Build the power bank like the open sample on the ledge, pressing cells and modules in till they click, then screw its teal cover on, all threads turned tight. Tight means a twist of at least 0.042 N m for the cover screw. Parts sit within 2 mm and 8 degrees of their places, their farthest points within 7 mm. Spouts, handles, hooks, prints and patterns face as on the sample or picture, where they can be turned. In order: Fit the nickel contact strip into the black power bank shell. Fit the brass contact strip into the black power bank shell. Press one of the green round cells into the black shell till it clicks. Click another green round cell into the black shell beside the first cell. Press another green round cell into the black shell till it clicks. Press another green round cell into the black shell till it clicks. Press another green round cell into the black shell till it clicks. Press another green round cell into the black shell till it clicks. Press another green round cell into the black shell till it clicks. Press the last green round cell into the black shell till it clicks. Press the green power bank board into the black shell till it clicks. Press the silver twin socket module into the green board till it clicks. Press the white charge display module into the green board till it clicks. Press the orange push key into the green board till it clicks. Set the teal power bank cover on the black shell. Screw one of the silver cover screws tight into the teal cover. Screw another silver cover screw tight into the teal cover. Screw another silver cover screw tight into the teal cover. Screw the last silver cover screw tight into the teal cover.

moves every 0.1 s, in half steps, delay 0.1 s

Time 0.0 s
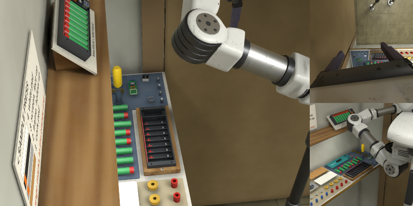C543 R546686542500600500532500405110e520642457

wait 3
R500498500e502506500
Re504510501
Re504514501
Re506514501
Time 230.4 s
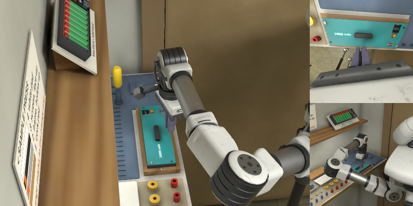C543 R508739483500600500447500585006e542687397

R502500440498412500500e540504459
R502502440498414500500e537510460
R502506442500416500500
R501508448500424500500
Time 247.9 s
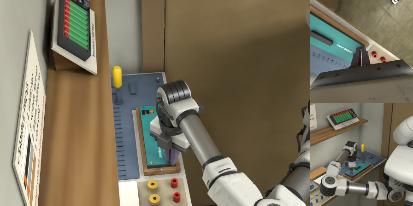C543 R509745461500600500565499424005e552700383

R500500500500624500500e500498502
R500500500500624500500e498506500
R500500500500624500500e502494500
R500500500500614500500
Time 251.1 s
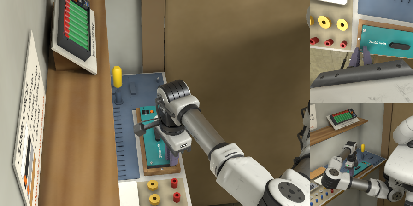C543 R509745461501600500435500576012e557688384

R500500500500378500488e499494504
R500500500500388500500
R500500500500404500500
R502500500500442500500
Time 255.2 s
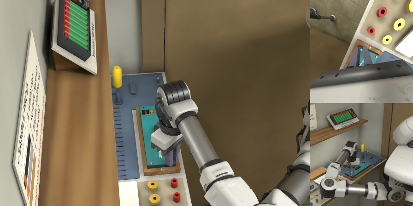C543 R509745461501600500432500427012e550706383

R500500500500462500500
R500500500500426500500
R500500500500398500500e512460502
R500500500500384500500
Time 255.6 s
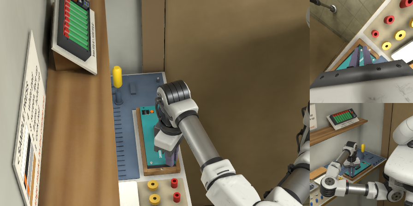C543 R509745461501600500471500404012e552701383

R500498500500378500500
R500500500500376500500
R500500500500374500500
R500500500500374500500
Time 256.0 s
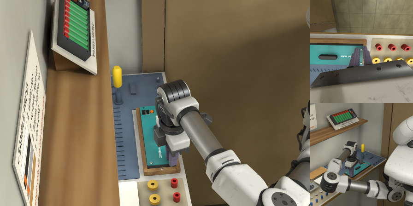C543 R509745461501600499556499417012e555692384

R500500500500376500500e510480499
R500500500500376500500e506488501
R500500500500376500500e500502498
R500498500500374502500e504492501
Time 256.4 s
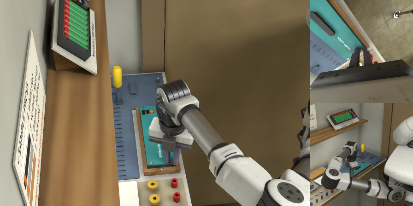C543 R509745461501600499600499492012e556688385

R500500500500374502500e500504498
R500500500500376500500e500504498
R500500500502376500500e498508498
R500500500500376500500e500498500
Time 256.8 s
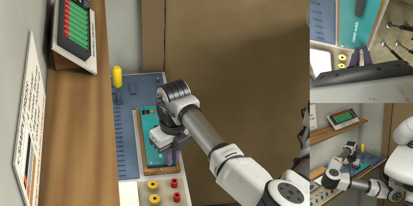C543 R509745461500600500568500573012e556689384

R500500500500374500500e500500500
R500500500500374500500e502494502
R500500500500376500500e500500500
R500500500500376500500e502496500
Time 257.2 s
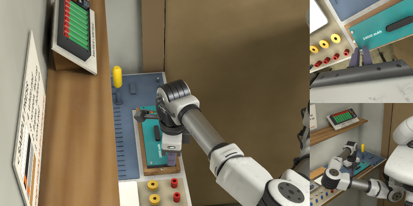C543 R509745461500600499486501599012e557688384

R500500500500376500500e500500500
R500500500500374500500e498506498
R500500500500374500500e498502500
R500500500500378500500
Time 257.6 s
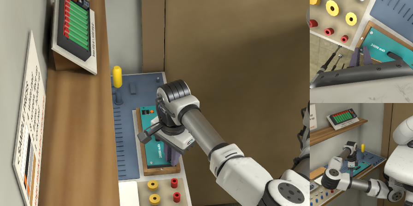C543 R509745461501600500414501550012e556688384

R500500500500388500500e513466508
R500500500500406500500e502494502
R500500500500442500500e494516497
hold
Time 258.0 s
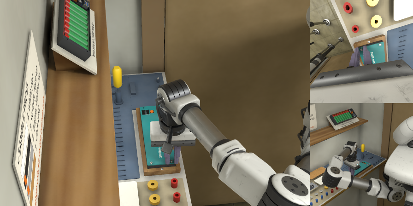C543 R509745461500600500401500487012e557686385

hold
R500500500500500500500
hold
R500500500500500500488
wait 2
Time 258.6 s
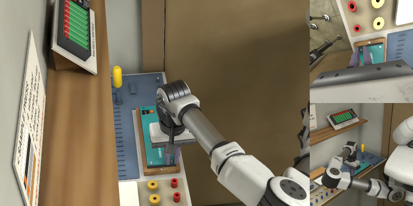C543 R509745461500600500401500486012e557687385

hold
R500500500500506500500
R500500500500536500500
R500500500500570500500
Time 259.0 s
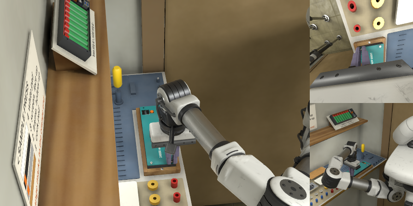C543 R509745461500600500401500490005e557688384

R500500500500596500500
R500500500500608500500e483546494
R500500500500614500500
R500500500500616500500
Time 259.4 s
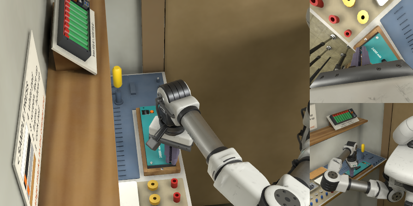C543 R509745461500600500417501556005e554696383

R500500500500616500500
R500500500500616500500e496514499
R500500500500618500500
R500500500500618500500e496510501
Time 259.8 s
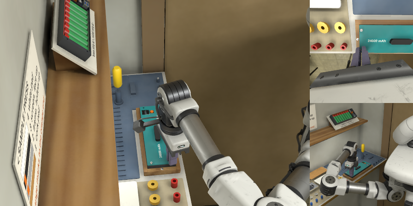C543 R509745461500600500486500599005e552701383

R500500500500616500500e502494500
R500500500500616500500
R500500500500616500500e502494500
R500500500500618500500e500500500
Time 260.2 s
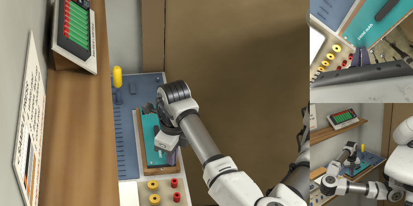C543 R509745461500600500565500576005e552701383

R500500500500618500500e502492500
R500500500500616500500e502494500
R500500500500616500500
R500500500500618500500e500500500
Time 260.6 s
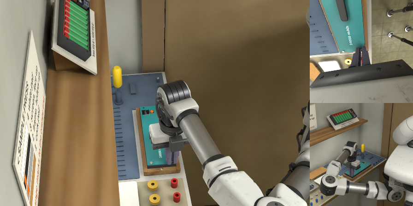C543 R509745461500600500600500503005e552701383

R500500500500618500500
R500500500500616500500e502494500
R500500500500616500500e502494500
R500500500500618500500
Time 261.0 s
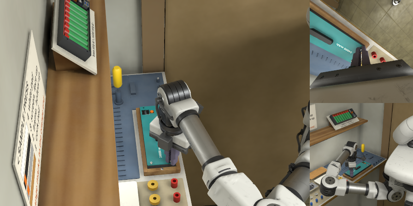C543 R509745461501600500569500428005e552700383

R500500500500618500500e500500500
R500500500500616500500e500498502
R500500500500606502500e502496500
R500500500500590500510e504486501
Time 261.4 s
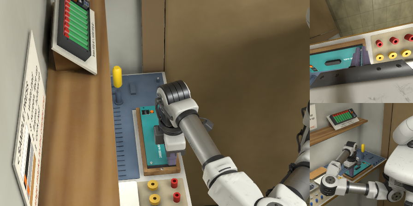C543 R509745461501600500494500400005e552701383

R500500500500554500507
hold
R500500500500504500500
hold
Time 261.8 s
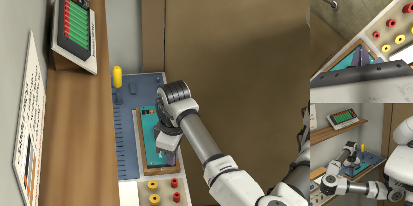C543 R509745461501600500462500407015e553699383

hold
hold
hold
R499490504500494500504
R499482510500486500500
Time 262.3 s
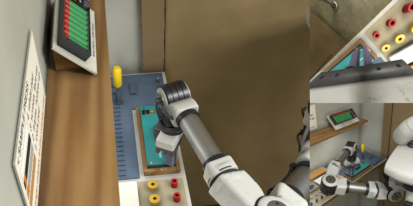C543 R509745461501600500462500408012e553699383

R499480522500468500500
R497486536500448500500
R498490548500430500500
R497492554500420500500
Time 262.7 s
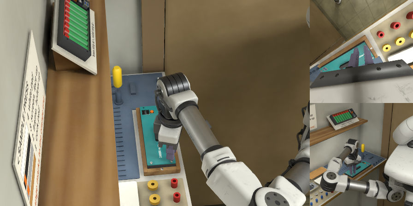C543 R509742467500600500489500401016e549693388

R497494556500416500500
R497496556502414498500e467482540
R496498558502414498500e465494538
R496498558502414498500e459510539
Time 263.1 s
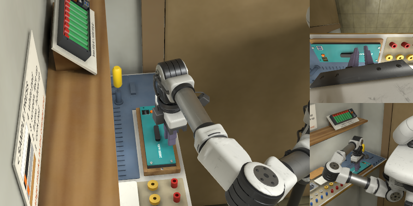C543 R508741478501600500548500412016e543687397

R496498558500414500500e464498542
R496498558500412500500e464500542
R497500556500412498500e466500544
R497502556502412498500e472494543
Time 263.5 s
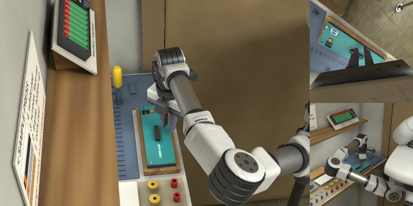C543 R507740490501600501590500457016e535687406

R495504556502412498500e470504545
R495502558502414498500e472500547
R495502558500414498500e470508546
R495502556500412498500e473504549
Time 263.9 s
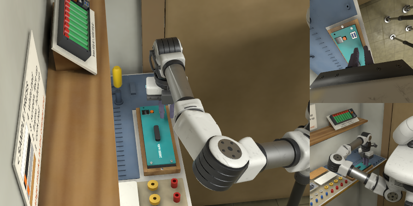C543 R506741502501600502598498518016e529687416

R495504556501412496500e480494548
R493502556501412496500e475506549
R495502558500414498500e477508550
R495506558500414498500e481502550
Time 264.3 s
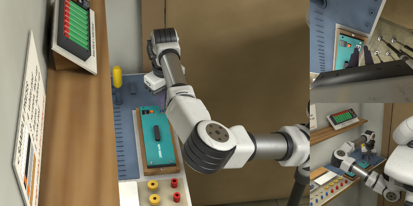C543 R505741514502600503569497572016e524688426

R493504558500414498500e481508550
R495504558501414496500e484506548
R495508558501414496500e489496551
R495506558501414496500e493488554
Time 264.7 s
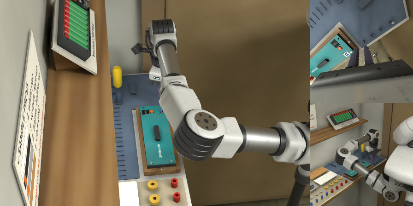C543 R504743526502600504514496599016e520688437

R495506558501414496500e487510553
R493508556501414496500e487516553
R493510558499414494500
R493508558499414496500
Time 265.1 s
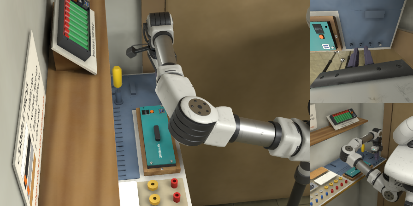C543 R502744538502600505454497589016e518690448

R495508556501416496500
R496508550501424496500
R495506536501444496500
R497502524500464498500
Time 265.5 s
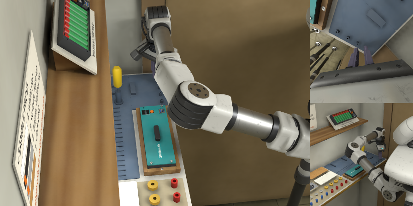C543 R501746549503600506413500550016e519687458

R498500512500482500500
hold
R500500500
hold
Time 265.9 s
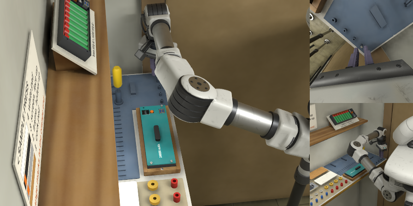C543 R501746551502600506408500540016e519687460

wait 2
R500504500
R500508500
R500512500
R500514500
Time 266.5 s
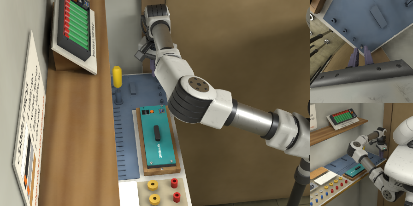C543 R501747551502600506408500540016e519688460

R498514500
R498510500
hold
R500502500
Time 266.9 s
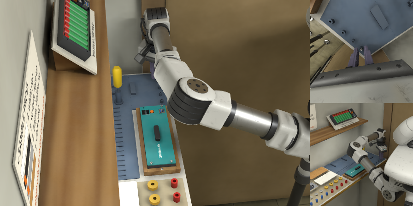C543 R500749551502600506408500540016e519688460

R500500500500500500490
hold
R500500500
hold
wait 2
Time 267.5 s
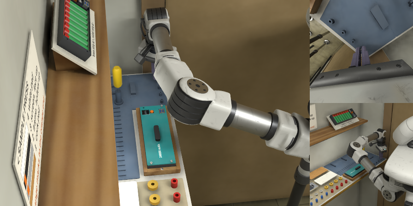C543 R500749551502600506408500540005e519688460

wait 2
R500494500
R500486500
R500480500
R500480498
